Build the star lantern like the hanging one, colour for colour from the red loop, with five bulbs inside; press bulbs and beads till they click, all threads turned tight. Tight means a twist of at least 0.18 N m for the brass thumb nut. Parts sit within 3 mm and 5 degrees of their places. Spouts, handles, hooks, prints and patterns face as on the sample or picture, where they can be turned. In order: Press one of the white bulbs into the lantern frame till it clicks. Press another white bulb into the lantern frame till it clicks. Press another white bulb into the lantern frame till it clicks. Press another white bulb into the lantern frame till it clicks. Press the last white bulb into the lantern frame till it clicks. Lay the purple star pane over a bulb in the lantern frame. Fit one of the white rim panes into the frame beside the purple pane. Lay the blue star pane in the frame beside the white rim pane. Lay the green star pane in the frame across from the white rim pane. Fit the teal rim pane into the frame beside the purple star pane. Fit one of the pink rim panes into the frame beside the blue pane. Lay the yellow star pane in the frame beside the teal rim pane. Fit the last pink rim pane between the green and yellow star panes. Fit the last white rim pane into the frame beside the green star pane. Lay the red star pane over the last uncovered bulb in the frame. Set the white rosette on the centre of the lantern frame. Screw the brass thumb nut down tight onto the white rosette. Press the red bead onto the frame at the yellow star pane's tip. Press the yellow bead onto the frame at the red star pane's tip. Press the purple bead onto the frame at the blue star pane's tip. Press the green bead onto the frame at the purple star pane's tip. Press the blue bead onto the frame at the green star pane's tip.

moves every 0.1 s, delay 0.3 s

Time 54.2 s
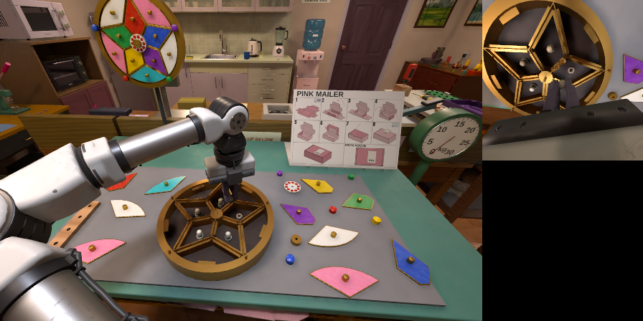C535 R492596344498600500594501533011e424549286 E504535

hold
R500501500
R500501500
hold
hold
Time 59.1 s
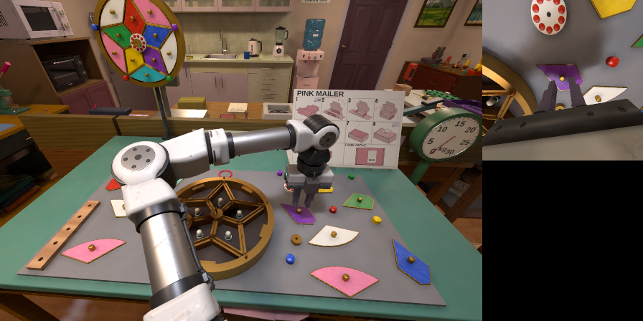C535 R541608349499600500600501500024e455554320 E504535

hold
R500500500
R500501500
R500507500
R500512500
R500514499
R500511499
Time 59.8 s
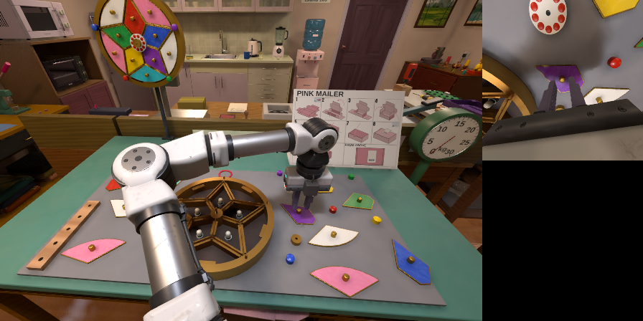C535 R541609349500600501600500500024e455555320 E504535

R500507500
hold
R500501500
R500500500500500500476
hold
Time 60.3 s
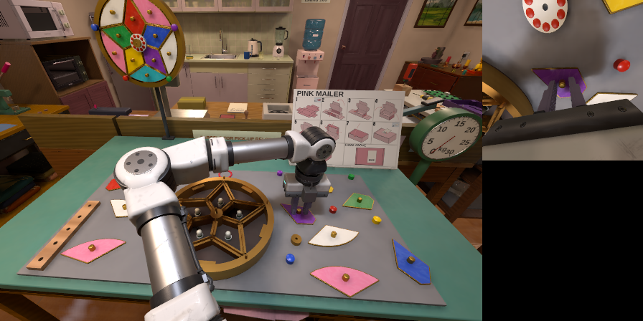C535 R541614349499600501600501500024e455557321 E504535

hold
hold
hold
hold
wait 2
R500496500
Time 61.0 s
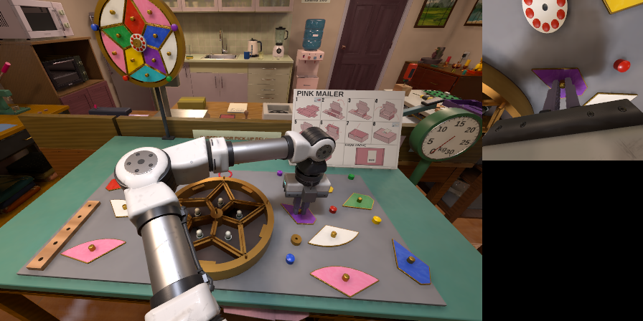C535 R541614349500600501600500500011e455558321 E504535

R500491500
R500487500
R499487500
R499487500
R498487499
R497486499
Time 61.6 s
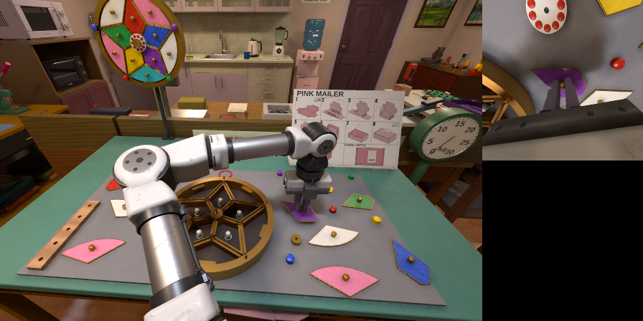C535 R541611349500600501600500500011e455556320 E504535

R496487498500498500500
R495488498500493500500
R494489497500488500500
R492489497500484500500
R491490496500481500500
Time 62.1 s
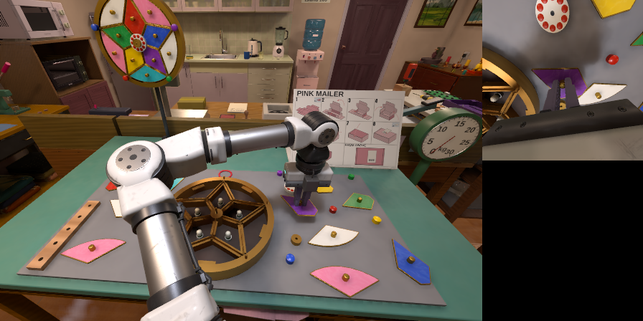C535 R539604349500600501600500502011e454553319 E504535

R490491496500480500500
R490492495500480500500
R490493495500480500500e491502495
R489494495500480500500e491507497
R488496495499480500500
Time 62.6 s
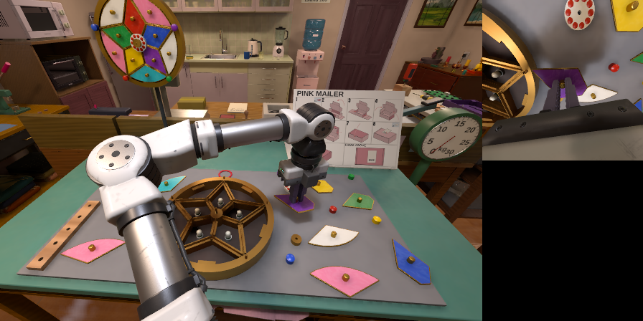C535 R535599347500600501595500532011e451548315 E504535

R488496495499480500500
R488496495500480500500
R488497494500480500500
R487498494500480500500e491497490
R487498494500480500500e489508494
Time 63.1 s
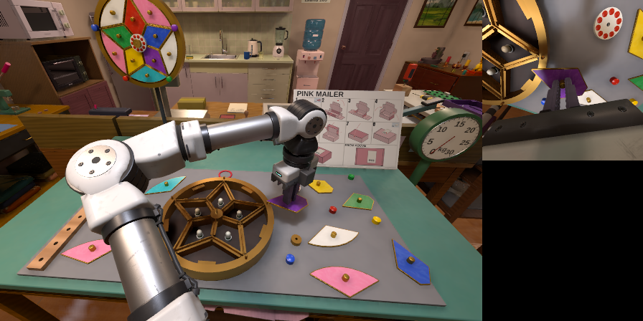C535 R530597344500600500580500560011e446548311 E504535

R488499495500480500500e489508494
R488500495500480501500e490501491
R488499494500480501500
R488499494500480500500
R488500494500480500500
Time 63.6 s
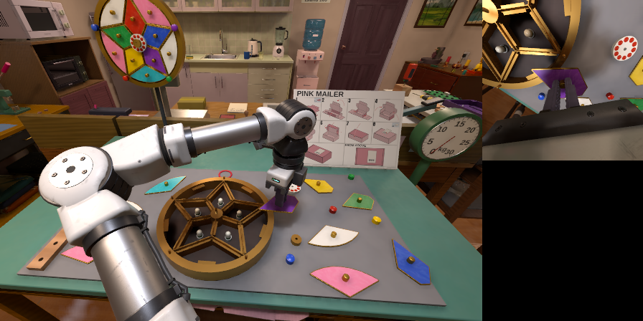C535 R523596341500600501552500586011e441549306 E504535

R487500494500480500500
R487500494500480500500e489506492
R488500495500480500500e487512494
R488500495500480500500
R488500495500480500500
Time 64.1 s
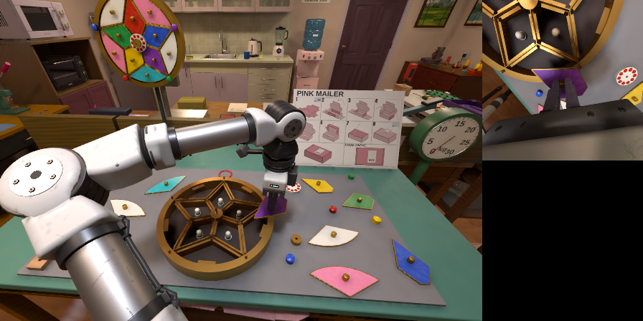C535 R517596339499600501522500598011e436545300 E504535

R487499494500480500500
R487500494500480500500
R487500494500480500500e492499487
R488500494500480500500e490510492
R488500494499480500500e490510492
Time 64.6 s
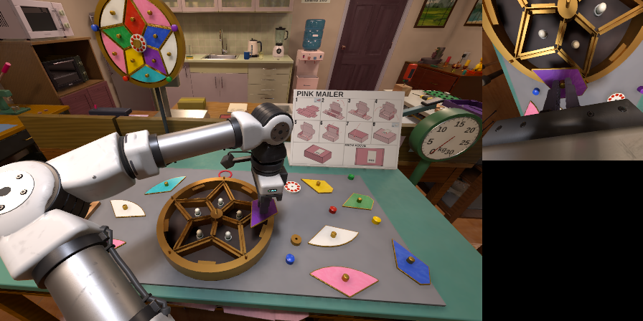C534 R511596336499600501483499599011e431547295 E504535

R487500495499480500500
R488499495500480500500
R488500494500480500500
R488500494500480500500
R487500494500480500500
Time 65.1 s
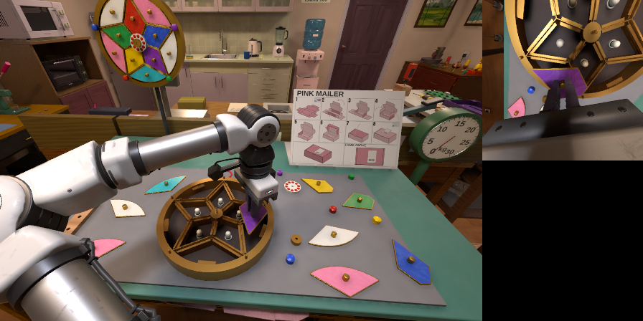C535 R504595333499600500450499587011e427548289 E504535

R487500495500480500500e491508490
R488500495500480500500e491512493
R488502495500480500500e492507490
R488501494500480501500
R488502494500481500500
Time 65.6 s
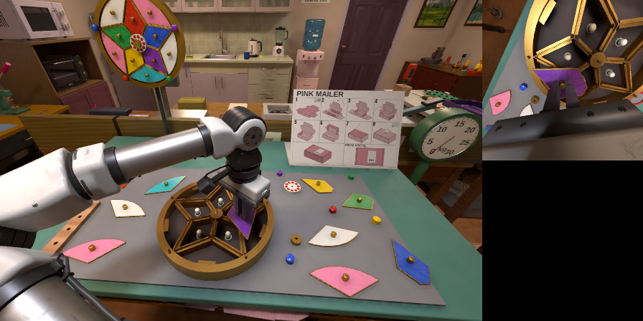C534 R498596330499600500423499564011e423546281 E504535

R488503495500483500500
R489506495500489500500
R491507496500494500500
R495509497
R498509499
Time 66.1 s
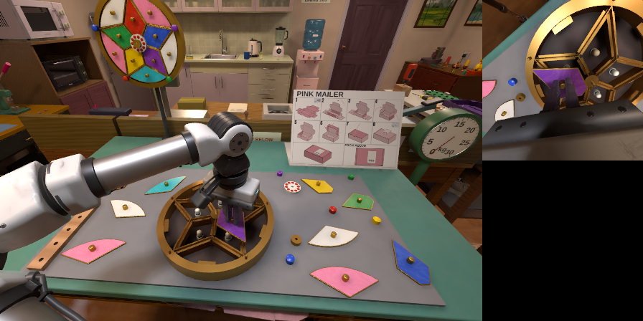C535 R492597327499600500408499538011e420547274 E504535

R500506500
R500503500
hold
hold
hold
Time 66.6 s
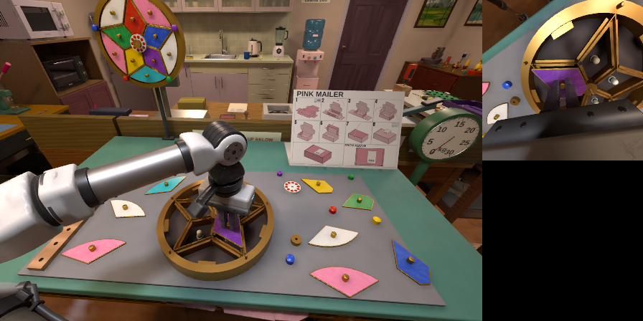C535 R490601326499600500406499533011e418549271 E504535

R500505500
R500510500
R500512500
R501510500
R501508500
R500507500
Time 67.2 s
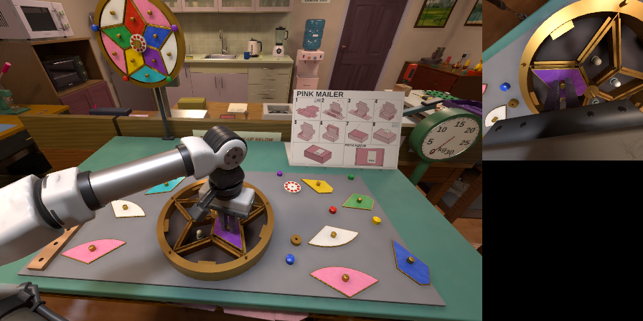C535 R490604326499600500406499533011e418549271 E504535

hold
hold
R500502500500500500513
hold
hold
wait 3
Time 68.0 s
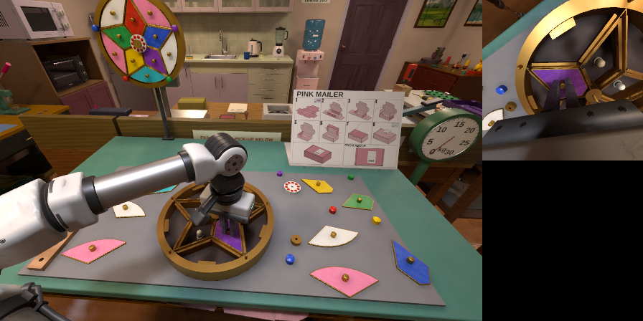C534 R490607326499600500406499533011e418551272 E504535

R500500500
hold
R500498500
R500492500
R502485500
R513478501500504500500
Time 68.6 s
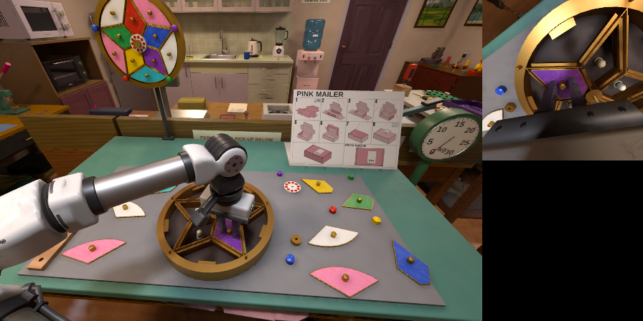C535 R490607326499600500406499533024e418551272 E504535

R528476502500508500500
R544483503500512500500e520496543
R554493503500515500500e526506556
R559500504500517500500e533504559
R560501504500517500500e539496553
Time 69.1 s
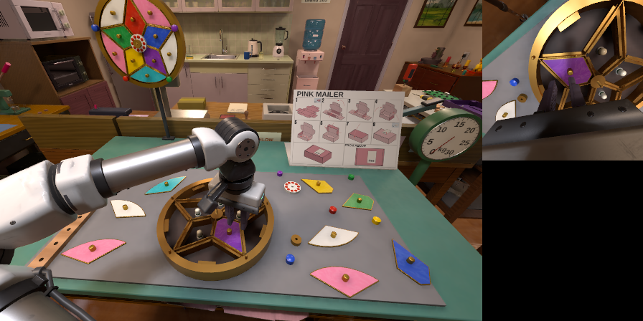C534 R497598327499600500408499540024e421547275 E504535

R560500504500516500500
R560500504500516500500e546503549
R559500504500517499500e549513549
R559502504500517499500e551512543
R557507504500517499500e552507535
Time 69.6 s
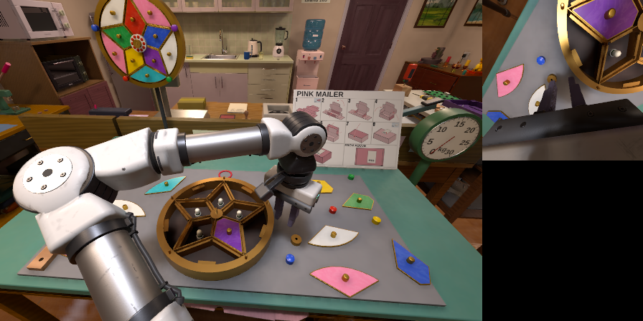C534 R527597329499600501423499564024e438546302 E504535

R553513503501516500500
R540521502500513500500
R525526502500509499500
R511523501
R503515500
